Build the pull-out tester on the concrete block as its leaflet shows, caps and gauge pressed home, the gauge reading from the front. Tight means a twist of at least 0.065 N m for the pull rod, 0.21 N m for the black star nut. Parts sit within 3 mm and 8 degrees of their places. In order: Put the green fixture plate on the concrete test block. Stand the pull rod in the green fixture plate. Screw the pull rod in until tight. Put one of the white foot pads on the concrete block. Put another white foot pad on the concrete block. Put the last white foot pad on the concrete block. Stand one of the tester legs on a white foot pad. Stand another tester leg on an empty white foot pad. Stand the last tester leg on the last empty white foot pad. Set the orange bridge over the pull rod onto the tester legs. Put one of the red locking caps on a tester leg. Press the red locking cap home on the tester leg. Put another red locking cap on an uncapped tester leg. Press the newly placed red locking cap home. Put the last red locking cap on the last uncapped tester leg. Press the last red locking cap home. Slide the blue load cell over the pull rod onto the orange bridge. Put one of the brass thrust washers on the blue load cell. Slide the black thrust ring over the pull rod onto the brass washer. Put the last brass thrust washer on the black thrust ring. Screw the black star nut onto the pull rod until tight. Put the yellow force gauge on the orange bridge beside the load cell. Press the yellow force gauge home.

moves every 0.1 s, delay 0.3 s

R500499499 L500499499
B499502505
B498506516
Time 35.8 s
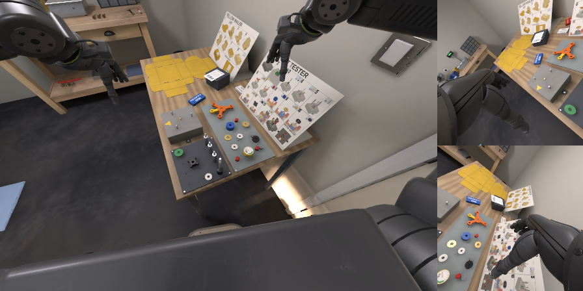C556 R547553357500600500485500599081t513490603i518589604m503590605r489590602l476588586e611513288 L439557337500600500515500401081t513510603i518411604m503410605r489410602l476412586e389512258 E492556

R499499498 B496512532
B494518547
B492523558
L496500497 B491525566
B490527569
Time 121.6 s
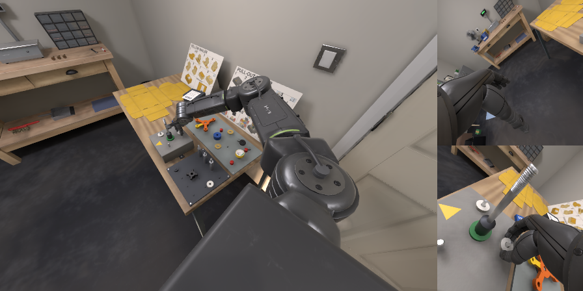C549 R454629391498600499446500584026t512520604i520558605m505559605r491536547l482535543e534554350 L388559268500600500575500433081t513510603i518411604m503410605r489410602l476412586e400514176 E452549

Rt501493500m500507500r500498503
Rt501492500m500507500r500499505l500498504
Rl500499503
Rt500496500r500500502l501499505
Rm501502501r500500502
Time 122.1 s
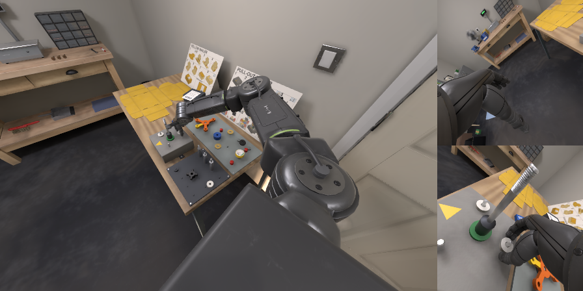C549 R454629391498600499446500584039t513514604i519564605m505565605r491534550l481534544e534554350 L388559268500600500575500433081t513510603i518411604m503410605r489410602l476412586e400514176 E452549

Rt500501500r500500504l501499503
Rt500510500i500496500m500497500r500500502l500500501
Rt501518498i500493499m500494499r500500498l500500498
Rt501519497i500492499m500491499l501500498
Rt500510498i500497499m500494499l501500498
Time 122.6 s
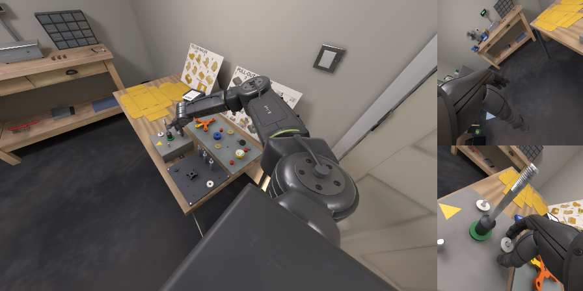C549 R454629391498600499446500584040t513513604i519564605m505567605r491534555l482533550e534554350 L388559268500600500575500433081t513510603i518411604m503410605r489410602l476412586e400514176 E452549

Rt499491501i500507501m500504501r500500502l500500501
R500499500t499488501i500508501m500506501r500499502
Rt499488501r500500502
R501498499t499491500i500501500r500500502l500500501
R501488499
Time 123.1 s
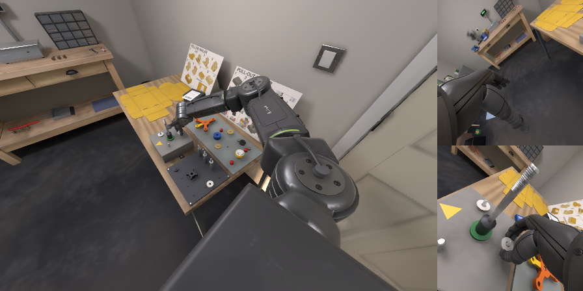C549 R454629391498600499446500584035t513517604i520564605m505563605r491534554l482533549e534554350 L388559269500600500575500433081t513510603i518411604m503410605r489410602l476412586e400514176 E452549

R502477498500499500500t500497500i500501500m500503501
R505468492500493500500t501501500m500502500
R509468485500486500500t501503500m500501500l501500501
R514477476500477500500e530487500
R519488470500470500500t500502500e534491498
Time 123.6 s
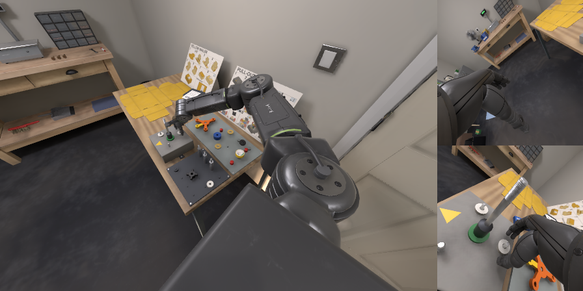C549 R455623391498600499444500583046t512508604i520567605m505567606r492534555l482533550e537551350 L388559268500600500575500433081t513510603i518411604m503410605r489410602l476412586e401514176 E452549

R522496465500466500500e535494496 Le500499502
R523499464500464500500
R523501463500464500500
R523500463500464501500
R523500463500463501500
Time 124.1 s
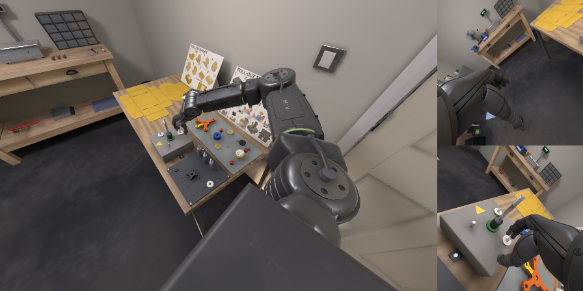C549 R462617379499600499415500553044t513511604i520567605m505567605r492534556l482533550e551548349 L388559268500600500575500433081t513510603i518411604m503410605r489410602l476412586e400514176 E452549

R523500463500463500500
R522500463500463500500
R522500463500463500500
R522500462499463500500
R523500463499463500500
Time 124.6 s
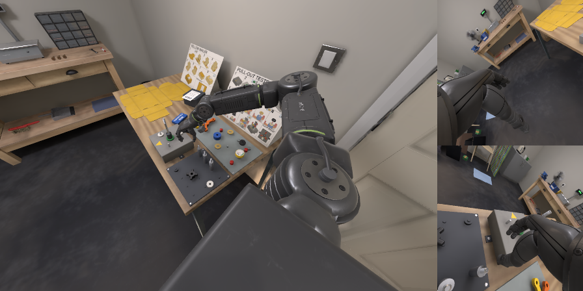C549 R471617364499600499400499503044t513511604i520567605m505567605r492534556l482533550e562549346 L388559269500600500575500433081t513510603i518411604m503410605r489410602l476412586e400514176 E452549

R523501462499463500500
R523501463500463500500
R523501463500463500500e504499499
R523500463500464500500
R522500463500463500500
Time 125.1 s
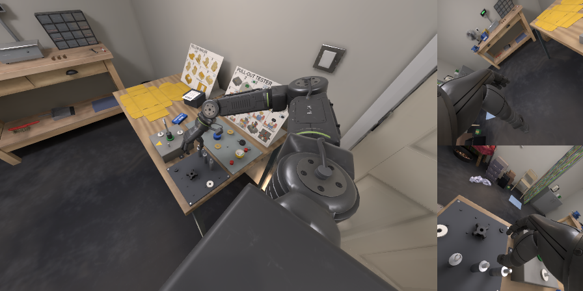C549 R481618349500600499413499452044t513511604i520567605m505567605r492534556l482533550e568551344 L388559269500600500575500433081t513510603i518411604m503410605r489410602l476412586e400514176 E452549

R522500463500463500500
R522502464500463499500
R521505466500464499500
R518511470500469499500
R515518476500476499500
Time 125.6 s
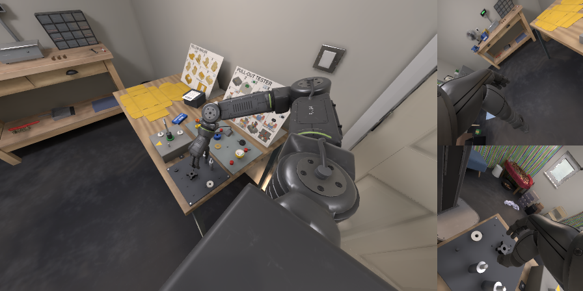C549 R490618334499600500449500414044t513511604i520567605m505567605r492534556l482533550e569551343 L388559269500600500575500433081t513510603i518411604m503410605r489410602l476412586e400514176 E452549

R510528484499486500500
R506536491e487506505
R503536495500498500500e486506505
R502531498e488506504
R501519499e492507502
